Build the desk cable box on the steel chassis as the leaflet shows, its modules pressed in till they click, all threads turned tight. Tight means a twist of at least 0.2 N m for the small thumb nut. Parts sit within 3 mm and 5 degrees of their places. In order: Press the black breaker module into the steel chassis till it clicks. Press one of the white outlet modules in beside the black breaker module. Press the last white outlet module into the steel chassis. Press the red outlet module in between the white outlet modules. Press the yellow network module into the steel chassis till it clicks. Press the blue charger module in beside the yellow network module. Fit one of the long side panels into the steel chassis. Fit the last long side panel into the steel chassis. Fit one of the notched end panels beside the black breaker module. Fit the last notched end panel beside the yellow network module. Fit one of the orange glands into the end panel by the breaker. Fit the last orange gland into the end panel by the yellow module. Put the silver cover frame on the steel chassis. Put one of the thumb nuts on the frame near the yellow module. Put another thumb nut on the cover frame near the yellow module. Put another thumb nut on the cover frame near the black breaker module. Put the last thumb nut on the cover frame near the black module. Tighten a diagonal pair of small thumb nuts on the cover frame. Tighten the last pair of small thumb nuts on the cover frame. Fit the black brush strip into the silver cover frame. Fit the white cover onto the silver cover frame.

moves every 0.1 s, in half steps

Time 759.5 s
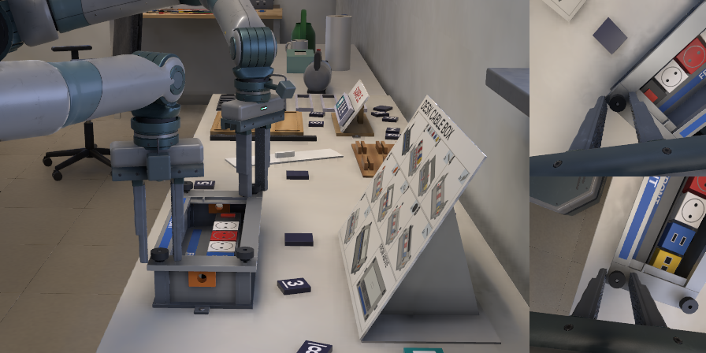C517 R460624534500600500596500530037e414552463 L492624617500600500448500415037e461529692

R497498500500348500500 L498498503500348500500
R497498500500348500500 L499496502500348500500
R496498502499348502500e505498503 L498498503500348500500e496472482
R498498503499348502500 L497498500500348500500
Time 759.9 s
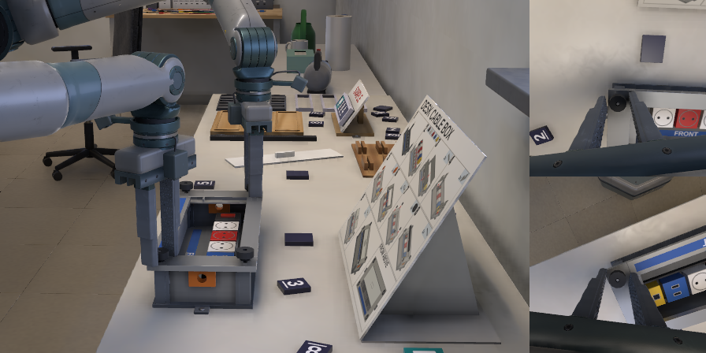C517 R460624534500600500551500586037e413552462 L492624617500600500518500402037e460525690

R498498503500348500500 L499498502500348500500
R499498502500352500500 L499498502500352500500
R499498502500386500500e503498502 L499498502501386498500
R499498502498430499463 L497498500501432498463
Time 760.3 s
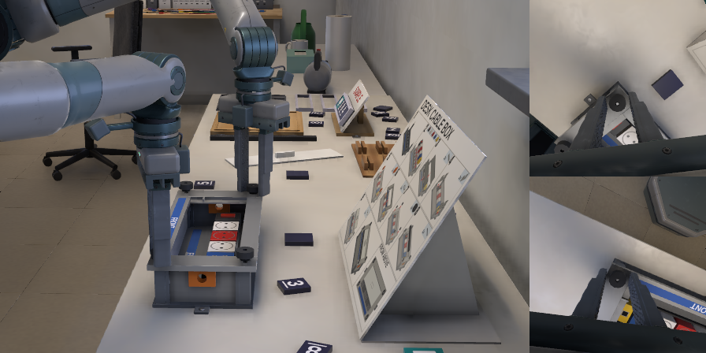C517 R460624534500600500470500595037e414552462 L492624617500600500585500448037e459520687

hold
L499496502498490499500
hold
R499496502500502500500 L499496502498502499500
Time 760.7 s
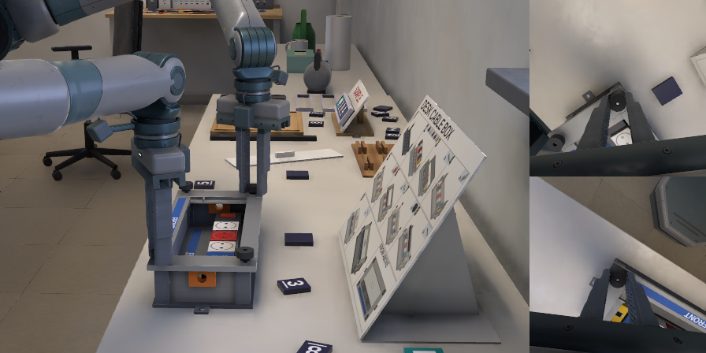C517 R460624534500600500462500593026e414551463 L492624617500600500589500455025e459519686

R499496502500538500500 L499498502500536500500
R499496502500582500500 L499498502500582500500
R499496502500622500500 L499498502500620500500
R498496503500640500500e503500502 L499498502500640500500e508532513
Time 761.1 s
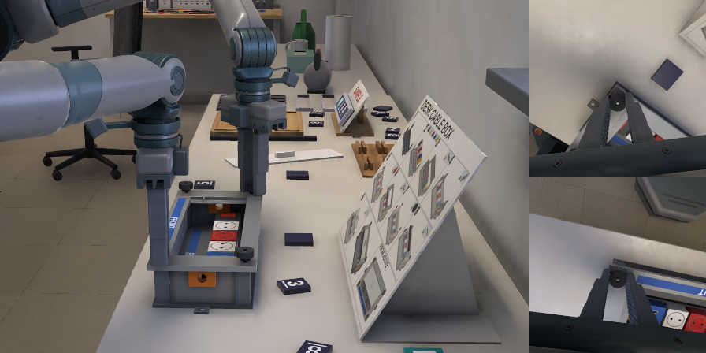C517 R460624534500600500495500600026e414552463 L492624617500600500570500428025e459521688

R498496503500646500500 L499498502500646500500
R498496503500648500500 L499498502500648500500
R498496503500650500500e503500502 L499498502500650500500
R498496503500650500500 L499498502500650500500
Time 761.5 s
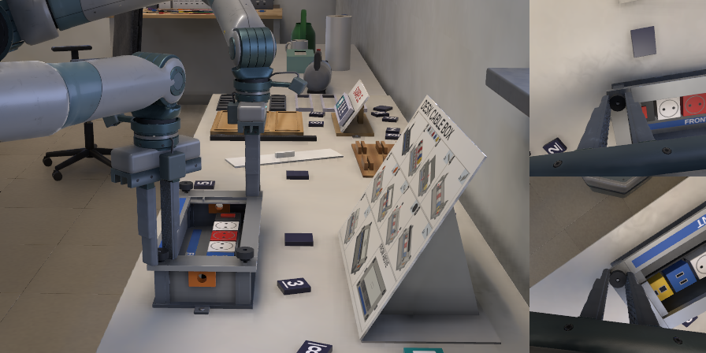C517 R460624534500600500576500565026e414552462 L492624617500600500487500401024e460526690

R499496504500650500500 L499498502500650500500
R499496504500650500500e505498503 L499498502500650500500e504526508
R499496504500650500500 L499498502500650500500
R499496504500652500500 L500498500500650500500
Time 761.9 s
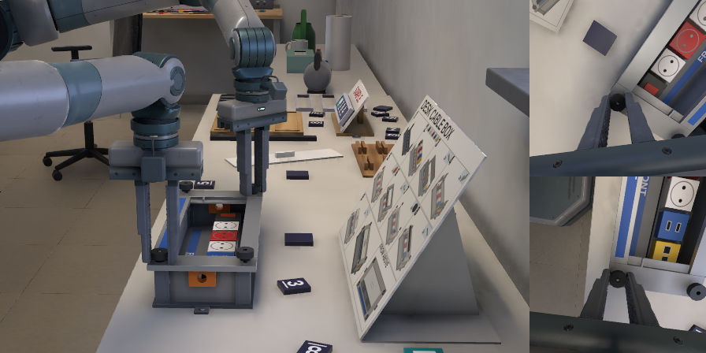C517 R459624534500600500600500500026e414551462 L492624617501600500425500434024e461530692

R499498504500652500500 L500498500500650500500
R499498504500650500500e503500502 L498498499502650501500
R499498504500650500500 L498498499502650501500
R500498503500650497500 L498498499500650500500
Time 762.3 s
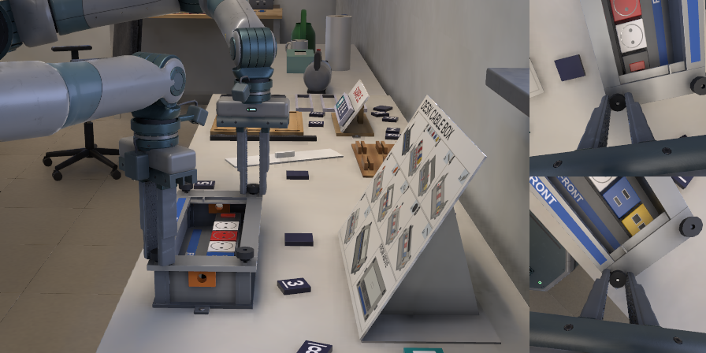C517 R459624534499600500560500420026e414552462 L492624617500600500402500520024e461534693

R502498504500650497500e505500503 L497498500500650500500e502522504
R502498504498650499500 L497498500500650500500
R502498504498650499500 L497498500500650500500
R500498503498652499500e505500503 L497498500500650500500
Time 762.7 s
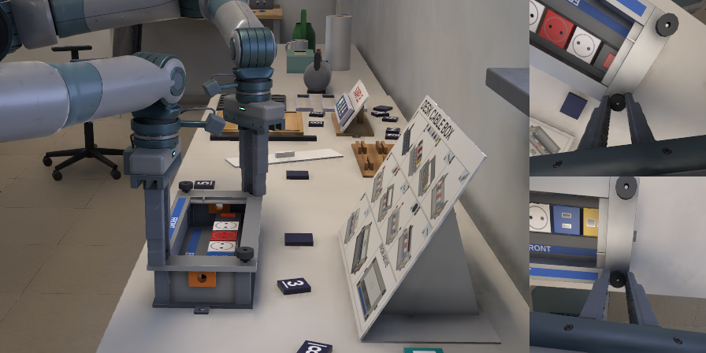C517 R459624534499600500482500402026e414552463 L493624617501600500447500585024e462537694

R500498503498652499500 L497498500500650500500
R500498503498648499500 L497498500500648500500
R502498501498614499500 L497498500500614500500e502510497
L496498502500570500500
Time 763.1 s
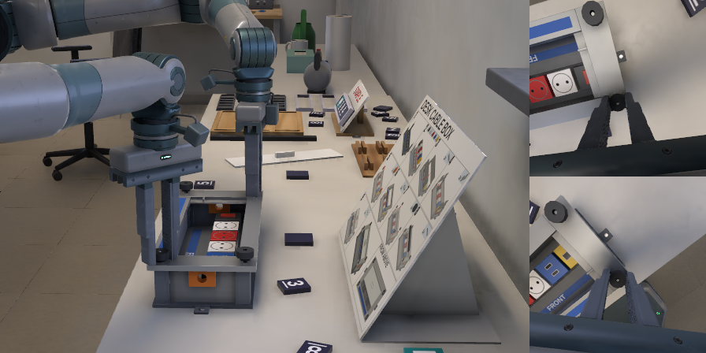C517 R459624534500600500424500435026e414552462 L493624617501600500512500599024e462540695

hold
R502498501498512499500
hold
hold
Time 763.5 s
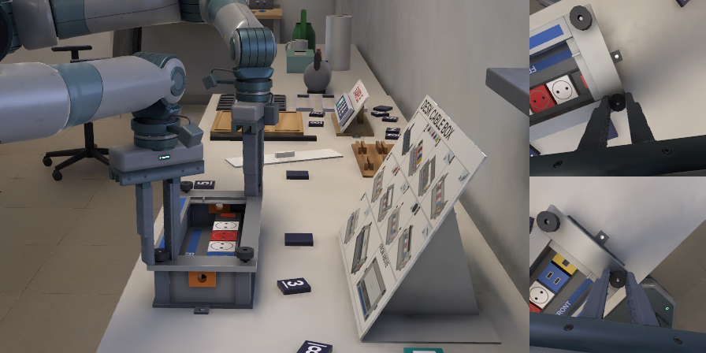C517 R459624534500600500416499446026e414552463 L493624617501600500525500597024e462539695

hold
R500498503501536498500 L496498502502536501500
R500498503501570498500e502496501 L496498502502572501500e502506494
R500498503500598500500 L496498502502602501500
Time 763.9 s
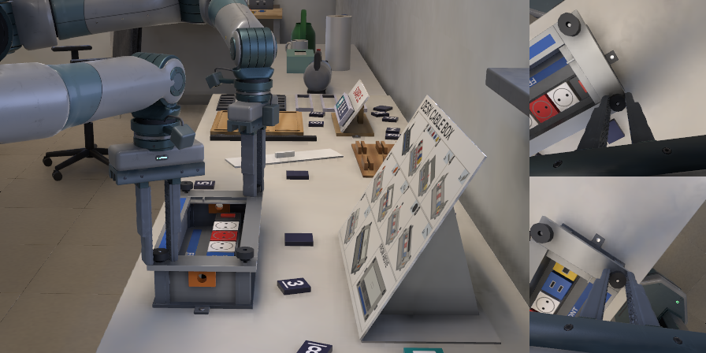C517 R459624534500600500407500464026e414552462 L492624617500600500544500590024e462540695

R500498503500604500500 L496498502500606500500
R500496503500578500500 L497498500500582500500
R500496503498546499500 L499498502
hold
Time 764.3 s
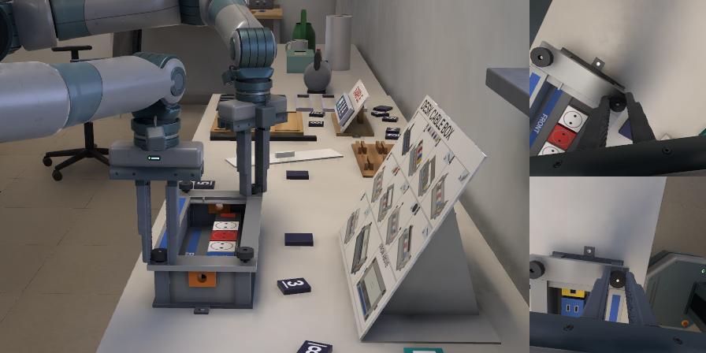C517 R459624534500600500400500504024e414552463 L492624617500600500576500565026e462541695

hold
hold
hold
R500496503501502498513 L499498502500502500511
hold
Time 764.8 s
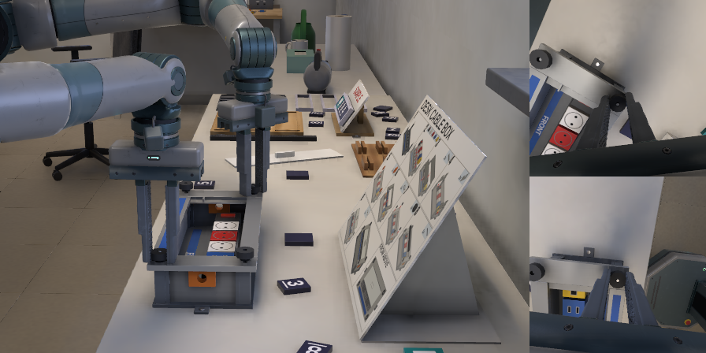C517 R459624534500600500400500505026e414552463 L492624617500600500577500564026e462541695

hold
R497500500500500500500
hold
hold
hold
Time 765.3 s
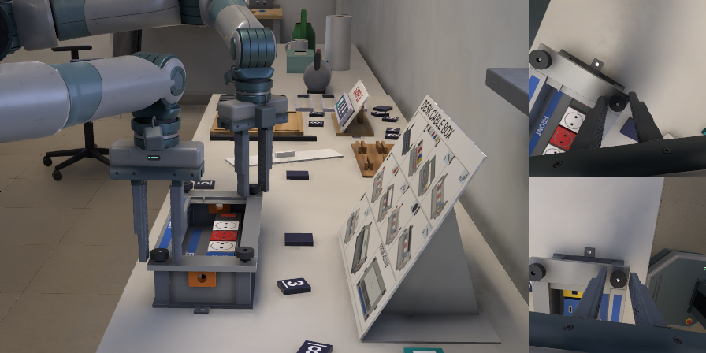C517 R460624534500600500400500506037e414552462 L492624617500600500578500563037e462541695

R498478503 L497478500
R498458503500492500500 L497458500500492500500
R500446503500454500500 L496448502498456499500
R502448501500412500500e505476506 L493450503498414499500
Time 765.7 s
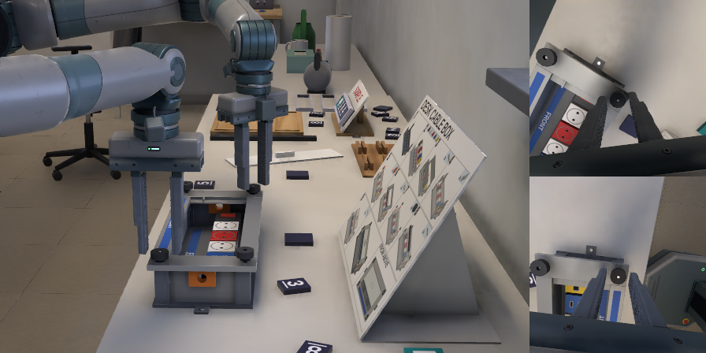C517 R460620534500600500400500500037e414550462 L492620617500600500574500567037e462538695

R509456501500376500500e507482505 L488458503498380499500
R513462502500360500500e510486507 L482462502500364500500
R520466502500354500500e515488510 L474466501500358500500
R526472501500352500500e518492513 L470472501500356500500
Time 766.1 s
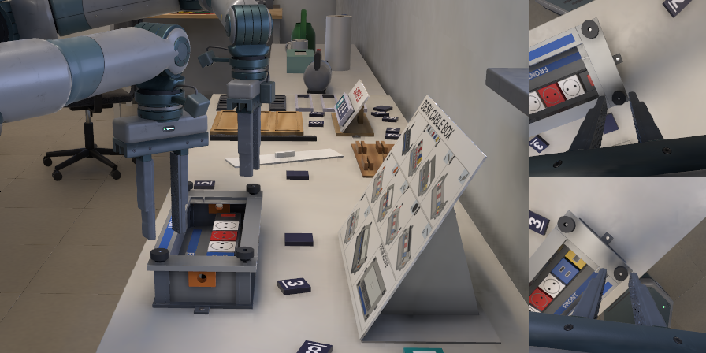C517 R461614534500600500418500443037e415548463 L491614617501600500524500597037e461532696

R532478500498352499500e520494514 L464478502500354500500
R533482502498352499500e521496515 L462482502499354502500
R536486501500352500500 L460488504497354500500
R538490502500352500500 L459490503497354500500e489462502
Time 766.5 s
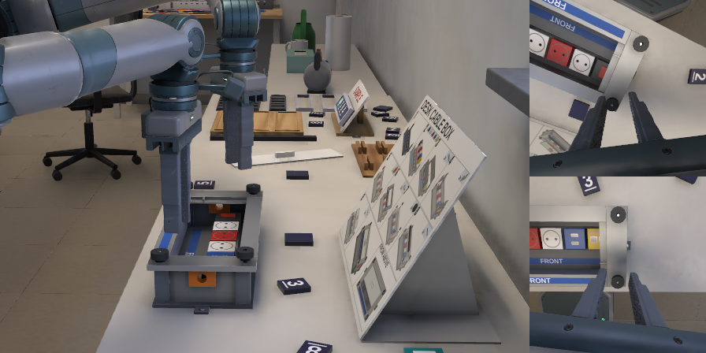C517 R467611534500600500494500400037e417547465 L485611617500600500439500580037e459526697

R538492502500352500500 L459494503498356499500e490460497
R538496502500352500500 L459496503500356500500e489460495
R537496500500352500500 L456498503500356500500e489462495
R539498501500352500500 L457498501499354502500e487462493
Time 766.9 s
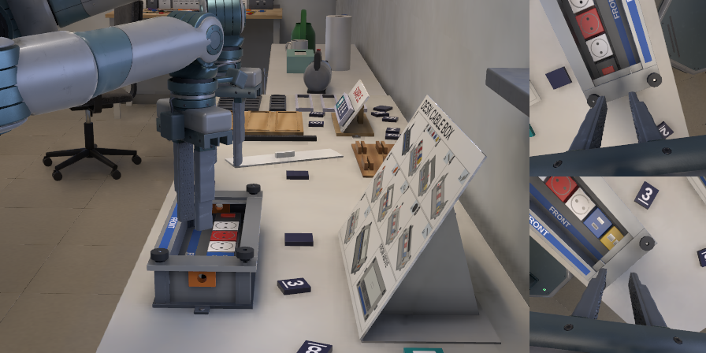C517 R473610534499600500569500427037e421547468 L478610617501600500401501513037e457519696

R539498501501352498500 L457498501499354502500
R539498501501350498500 L457498501498354499500
R539498501501350498500 L459498503500356500500
R538500502500350500500e523504519 L459500503500356500500e486456485
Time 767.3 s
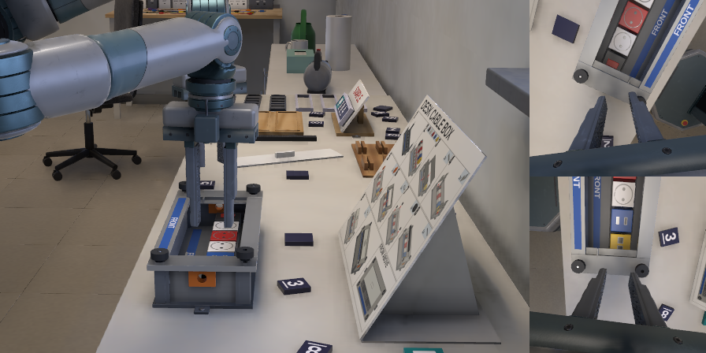C517 R480610533500600500600500500037e424549470 L472610617501600500421501438037e455513695

R538504502498352499500e525502520 L458502504500356500500e484454481
R536506501498352499500e523504519 L458508504498354499500e483454478
R536510501498352499500e522508518 L460512504498354499500e483456476
R533516502500352500500e522512518 L462516502498354499500e485458470
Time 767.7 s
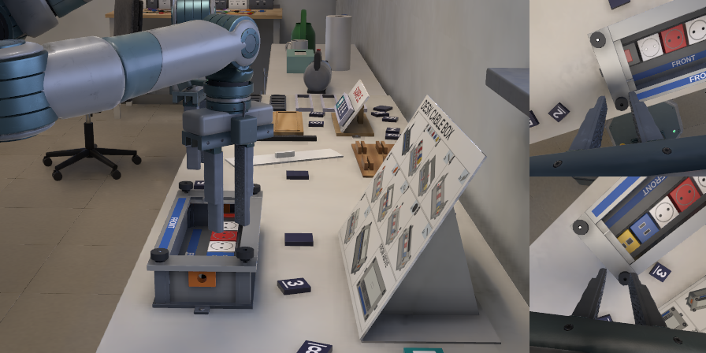C517 R486611533500600500569500573037e427549473 L466611618501600500489500401037e452505692

R529522501500352500500e518514516 L469522502499354502500e485462462
R523526502500352500500e515516513 L473526503499356502500e487466456
R516532502500352500500e512518511 L482532502500356500500e489470453
R509534501500360500500 L486536502500366500500e493476451
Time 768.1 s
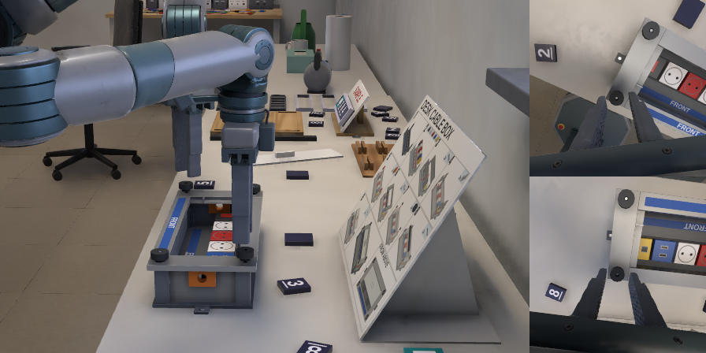C517 R490615533499600500495500600037e429551475 L462616618500600500563500422037e449498686

R503538502498398499500 L492538501500402500500
R502536501500442497500 L496538502500444500500
R499530502 L496530502
R499522502 L498522503
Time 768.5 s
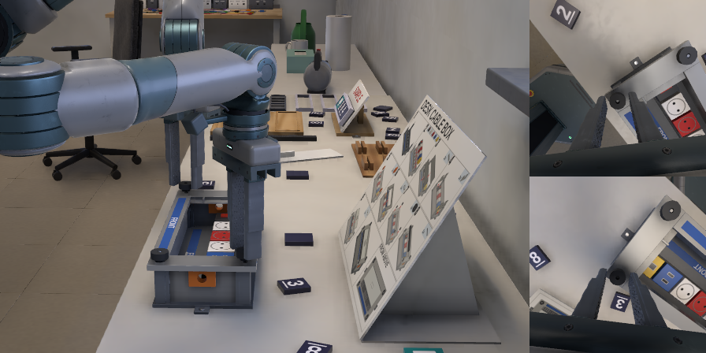C517 R491621533500600500453500588037e429554475 L461621618500600500589500455037e449497680

R499510502500498500500
hold
hold
hold
hold
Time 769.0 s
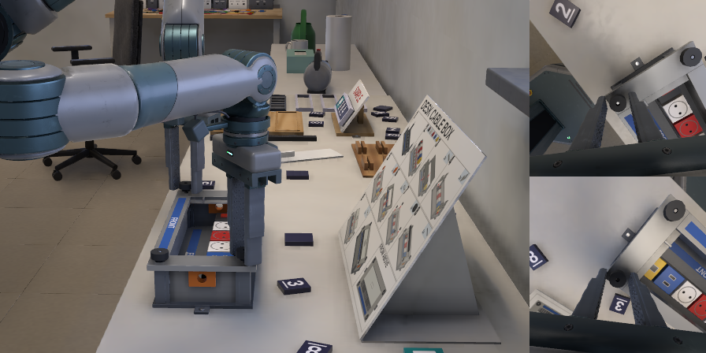C517 R491623533500600500452500588037e429555475 L461623618500600500590500456037e450498679

R499498502500500500463 L499498502500500500463
hold
hold
hold
R499498502500526500500 L499498502498524499500
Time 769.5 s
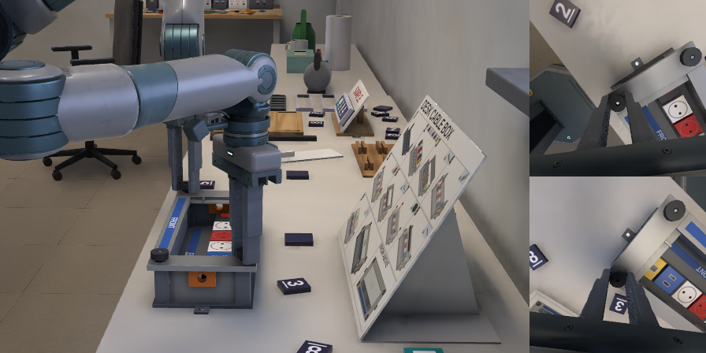C517 R491623533500600500452500588026e429555475 L461623618500600500590500456025e450498679

R499498502500572500500 L499498502500570500500
R499498502498616499500 L499498502500612500500
R498498503498642499500 L499500502500640500500
R498498503500652500500 L499500502500648500500e520548537
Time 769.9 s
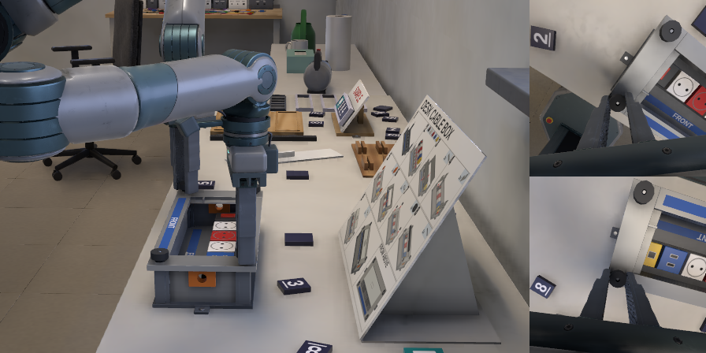C517 R491623533500600500499500600026e429555475 L461623618500600501559500420025e452502683

R498498503500656500500e502500501 L499500502500652500500
R498498503500656500500 L499500502500654500500
R498498503500656500500 L499500502500654500500
R498498503500656500500 L499500502500654500500e514540525
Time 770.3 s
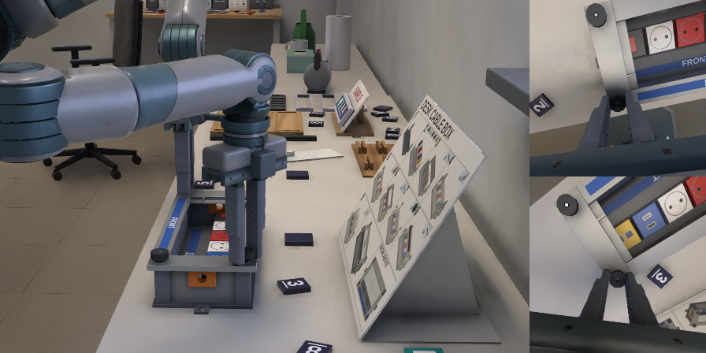C517 R491623533500600500574500567026e429555475 L461623618501600500480501402025e454509689

R498498503500658500500 L499500502500654500500
R499498504500658500500 L499500502500654500500
R499498504500658500500e505500503 L499500502500654500500e510536517
R499498504498658499500 L499500502500654500500
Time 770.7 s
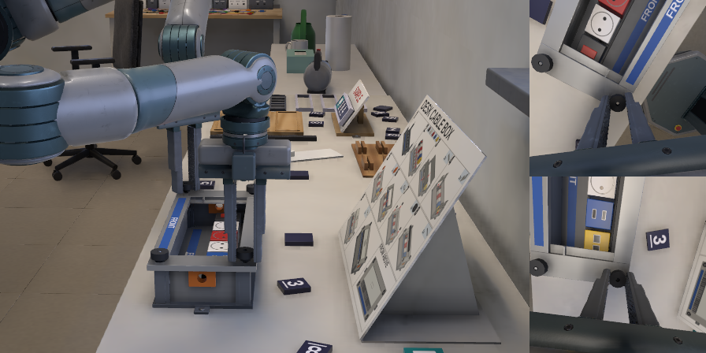C517 R491623533500600500599500487026e429556475 L461623618501600500414501450025e456515692

R499498504498658499500 L499500502502654501500
R499498504498658499500 L497500500502654501500e510534510
R499498504500658497500 L497500500500654500500
R502498504500656497500 L497500500500654500500e507526510
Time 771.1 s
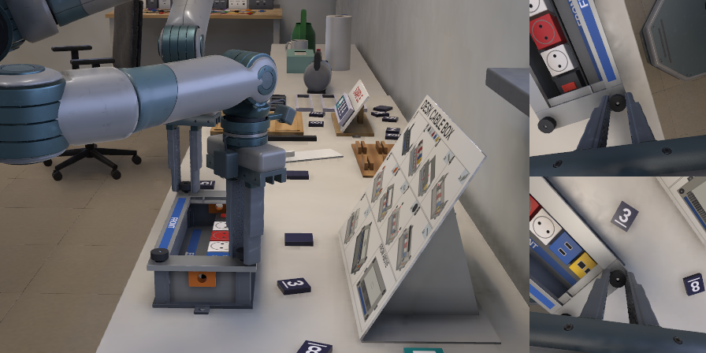C517 R491623533499600500554500416025e429556475 L461623618501600501405501531025e457519694

R502498504500656497500 L497500500500654500500
R502498504500656497500 L497500500502654501500
R502498504500658497500e503500502 L497500500502654501500e506526509
R500498503498658499500 L497500500502654501500
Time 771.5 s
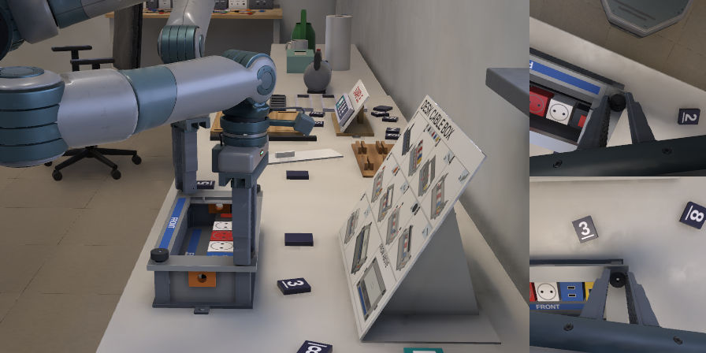C517 R491623533500600500472500404025e429557475 L461623618501600500460500591025e458523696

R500498503498658499500 L499500502502654501500e505522506
R502498501498658499500 L499500502502654501500
R502498501498658499500 L499500502502654501500e505520503
R502498501498658499500 L499500502500654500500
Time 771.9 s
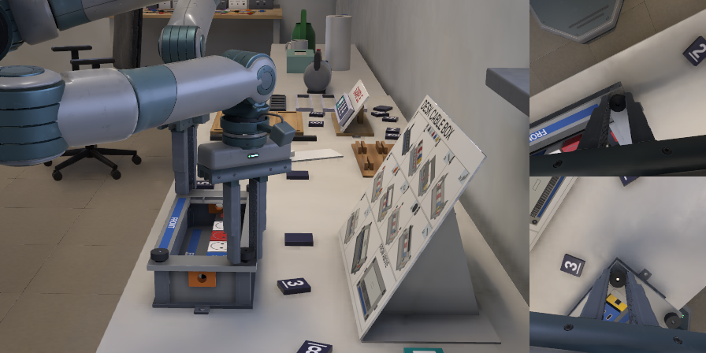C517 R491623533500600500409500459025e429557475 L461623618500600500541500591025e459527697

R502498501498658499500 L499500502500654500500
R499498502498632499500 L499500502500628500500e503516507
R499498502500586500500 L499500502500584500500
hold
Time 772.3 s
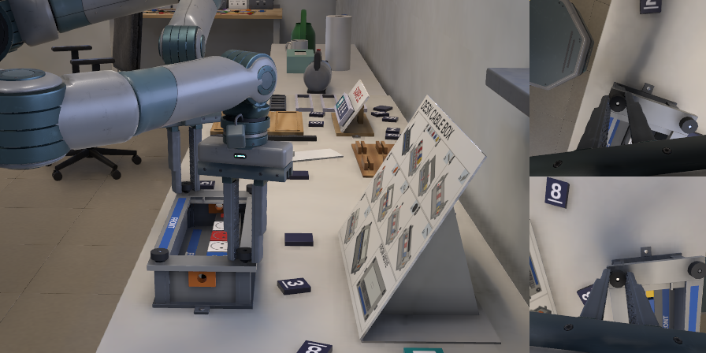C517 R491623533500600500405500531025e429557475 L461623618500600500591500541025e459529698

R499498502
hold
hold
R499498502500500500512 L499500502500500500512
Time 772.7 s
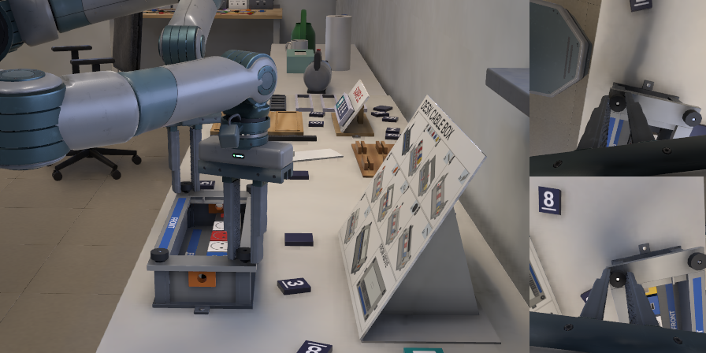C517 R491623533500600500407500537025e429558475 L461623618500600500594500535025e459529698

hold
hold
hold
R497498500498492499500 L496498502500492500500
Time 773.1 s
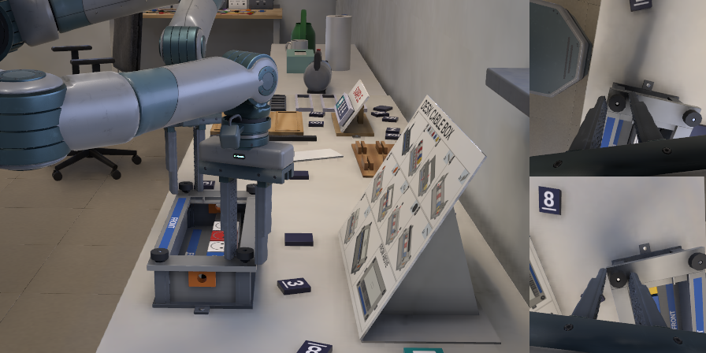C517 R491623533499600500407499537037e429558475 L461624618500600500594500535037e459529698

R499498502498454499500e502492501 L497498500500454500500
R499498502500410500500 L497498500500410500500
R499496502500374500500 L499498502498374499500
R499496502500358500500 L499498502498356499500e498486496
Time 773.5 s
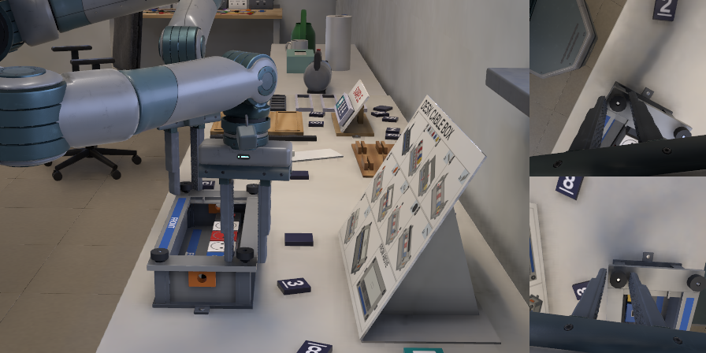C517 R491624533500600500400500501037e429557475 L461624618500600500575500567037e459528698

R499496502500350500500 L498498503498350499500
R498498503500348500500 L498498503500350500500e497480490
R496498502500348500500 L497498500500350500500
R498498503500348500500 L499498502500348500500e497480490
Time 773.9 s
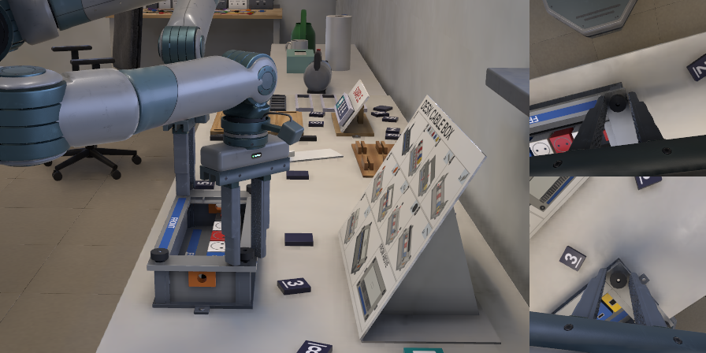C517 R491623533500600500431500427037e429557475 L461624618500600500502500600037e459525697

R499498502500348500500 L499498502498348499500
R499498502500348500500 L499498502498348499500e496480492
R499498502500348500500 L496500502498348499500
R497498500500348500500e502494501 L499498502498348499500e495478489
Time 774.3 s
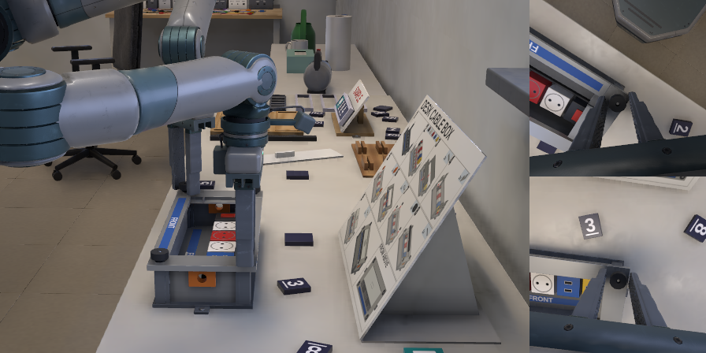C517 R491624533500600500507500400037e429557475 L461624618501600500428500569037e458521695

R497496500500348500500 L497498500498348499500
R497496500500350500500 L498498503500348500500e495476487
R498496503500350500500 L497498500497348500500
R498498503500348500500 L499498502498348499500e493474485
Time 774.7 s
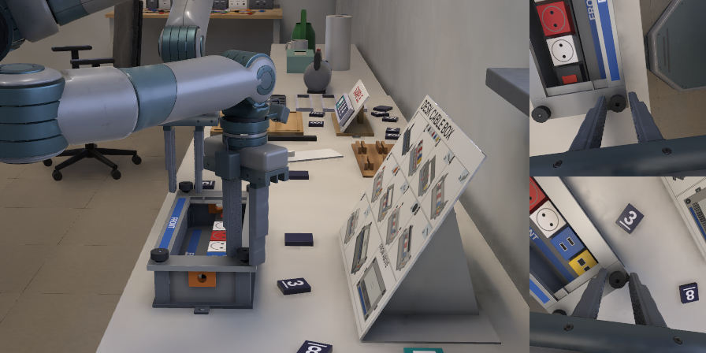C517 R491623533500600500578500438037e429556475 L461624618500600501400500493037e457517693

R499498502500348500500 L499498502498348499500
R499498502500348500500 L499498502500348500500e492470480
R499498502499348502500 L498498503500348500500
R499498502499348502500 L499498502500348500500
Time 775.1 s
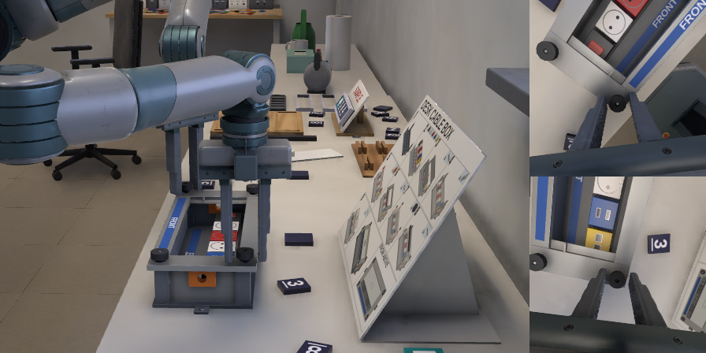C517 R491623533500600500599500516037e429556475 L461624618500600500438500421037e456513690

R498498503499348502500e505496503 L499498502498350499500e489468477
R499498502500348500500 L499498502498350499500
R499496502500348500500 L499498502498348499500
R497498500500348500500 L496498502500348500500
